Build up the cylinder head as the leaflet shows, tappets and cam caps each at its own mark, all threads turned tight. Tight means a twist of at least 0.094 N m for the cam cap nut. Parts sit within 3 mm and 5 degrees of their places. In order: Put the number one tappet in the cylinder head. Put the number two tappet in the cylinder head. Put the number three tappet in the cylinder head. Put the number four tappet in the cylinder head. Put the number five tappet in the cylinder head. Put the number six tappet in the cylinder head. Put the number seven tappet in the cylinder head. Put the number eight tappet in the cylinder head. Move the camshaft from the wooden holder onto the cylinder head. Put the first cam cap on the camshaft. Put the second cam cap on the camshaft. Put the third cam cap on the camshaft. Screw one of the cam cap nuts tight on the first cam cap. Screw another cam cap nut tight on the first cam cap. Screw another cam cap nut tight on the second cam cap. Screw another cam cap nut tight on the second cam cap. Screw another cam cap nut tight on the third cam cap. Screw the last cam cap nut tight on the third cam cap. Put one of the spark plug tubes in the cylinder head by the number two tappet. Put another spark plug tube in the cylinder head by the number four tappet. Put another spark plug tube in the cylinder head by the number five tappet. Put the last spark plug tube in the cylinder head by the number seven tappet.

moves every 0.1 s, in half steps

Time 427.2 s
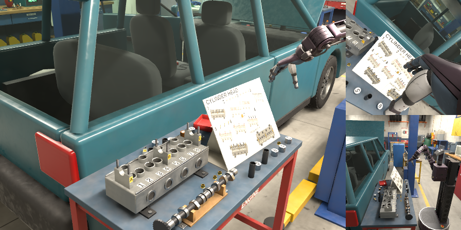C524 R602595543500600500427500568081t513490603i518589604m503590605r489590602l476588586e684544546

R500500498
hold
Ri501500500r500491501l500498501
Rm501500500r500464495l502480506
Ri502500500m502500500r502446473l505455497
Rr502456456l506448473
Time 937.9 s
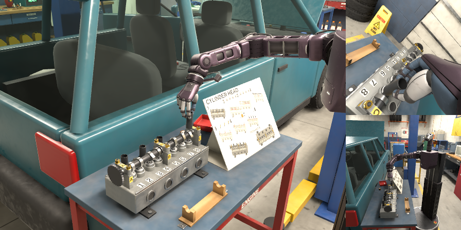C524 R518625536501600499446500416019t512520605i520551606m505552605r491534553l482533548e585573590

R415506553502526502500
R437552541
R464584523
R484586510502502502500
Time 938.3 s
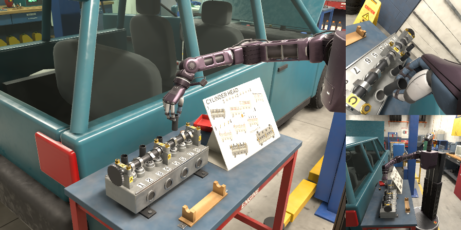C524 R504634544501600499437500423019t512520605i520551606m505552605r491534553l482533548e580577582

R498564502
hold
R504508498
R502500498500500500500
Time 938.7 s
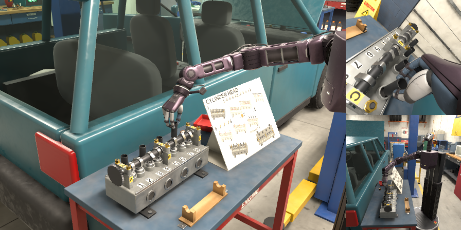C524 R504640545500600500436500423019t512520605i520551606m505552605r491534553l482533548e580582579

Re496496498
hold
hold
hold
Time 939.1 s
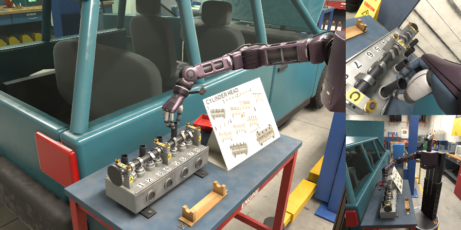C524 R504640544500600500436500423019t512520605i520551606m505552605r491534553l482533548e580581579

R504500498
R506504498
R506508498
R504508498
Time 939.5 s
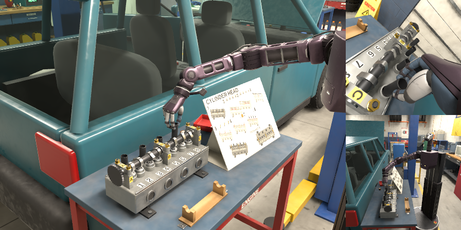C524 R504642545500600500436500423019t512520605i520551606m505552605r491534553l482533548e580582579

R502506498
hold
hold
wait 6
R500500496
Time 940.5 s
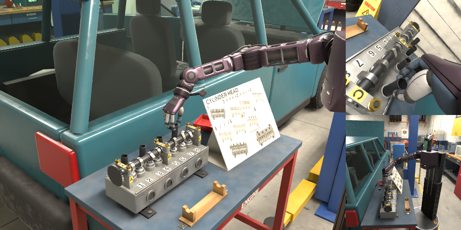C524 R504642545500600500436500423019t512520605i520551606m505552605r491534553l482533548e580582579

R500502496
R500504496
R502506498
R502508498
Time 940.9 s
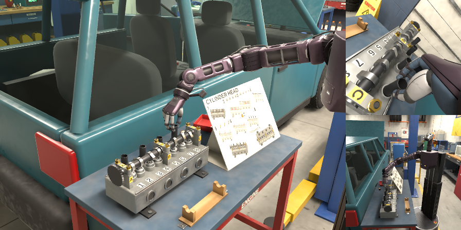C524 R504643544500600500436500423019t512520605i520551606m505552605r491534553l482533548e580583578

R502510498
hold
hold
hold
R502502498
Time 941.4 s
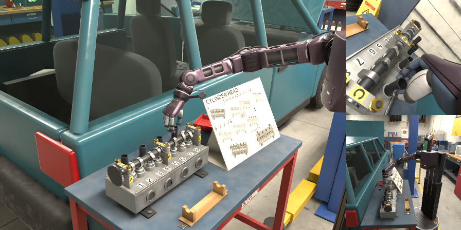C524 R504645544500600500436500423019t512520605i520551606m505552605r491534553l482533548e580584578

R500506498
R500508498
R500508498
R502508498
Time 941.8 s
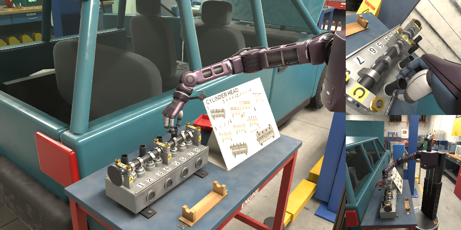C524 R504646545500600500436500423019t512520605i520551606m505552605r491534553l482533548e579585577

R502508498
hold
hold
hold
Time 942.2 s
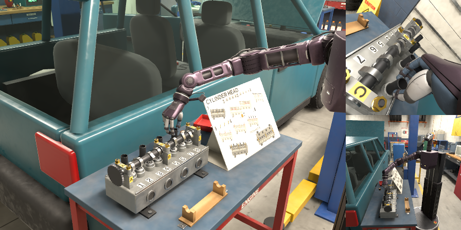C524 R504648545500600500436500423019t512520605i520551606m505552605r491534553l482533548e579586576

Rt500504499i500497499
Rt500501500i500499500m500499500
Rt500499500i500501500m500501500
Rt500497500i499503500m500504500
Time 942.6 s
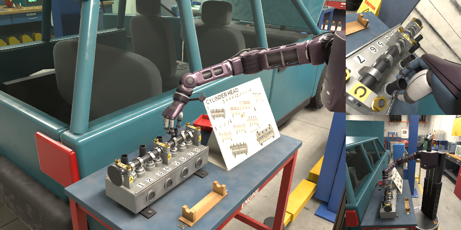C524 R504648545500600500436500423021t512519605i521552606m505553605r491534553l482533548e579586577

Rt500495500i500505500m500506500
Rt501492499i500512499m500510500r500500501l500500501
Rt501497500i500510499r500500502
Rt501500500
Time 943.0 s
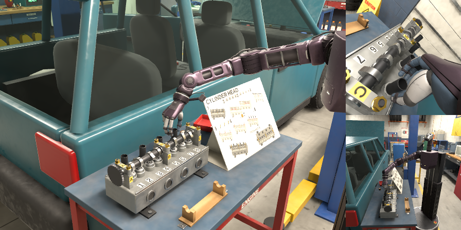C524 R504647545500600500436500423036t512513604i520562605m505562605r492534554l482533548e579586577

Ri500502500l500500501
Rr500500501l500500501
Ri500499500l500500501
hold
R500498498
hold
R502494498
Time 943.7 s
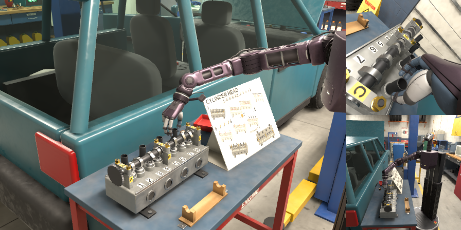C524 R504647545500600500436500423036t513515605i520563605m505563605r492534555l482533550e579586576

R504474498
R508450498
R520424494e513450544
R534410491
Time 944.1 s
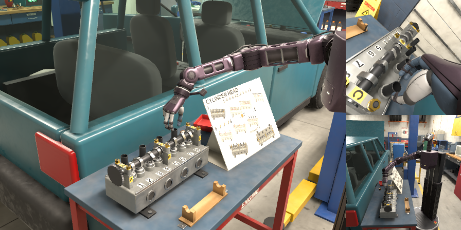C524 R505640544500600500436500423036t513515605i520563605m505563605r492534555l482533550e581581581

R552410489
R566418485
R576424485
R576430483
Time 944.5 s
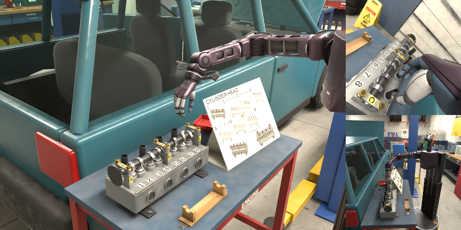C524 R516624543499600500436500423036t513515605i520563605m505563605r492534555l482533550e588570593

R564452485
R548478489
R526494492
hold
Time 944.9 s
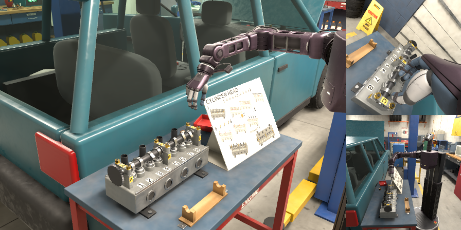C524 R526617541500600500436500423036t513515605i520563605m505563605r492534555l482533550e593567598

R502500496
hold
hold
hold
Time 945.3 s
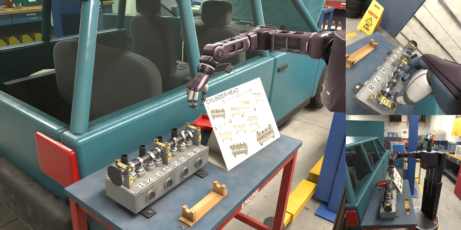C524 R526617541500600500436500423036t513515605i520563605m505563605r492534555l482533550e593567598

hold
hold
hold
hold
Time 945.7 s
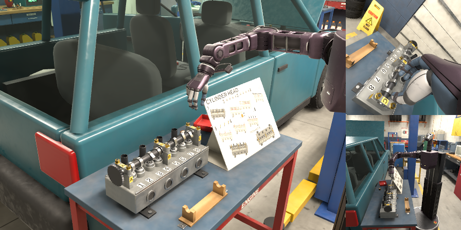C524 R526617541500600500436500423036t513515605i520563605m505563605r492534555l482533550e593567598

done
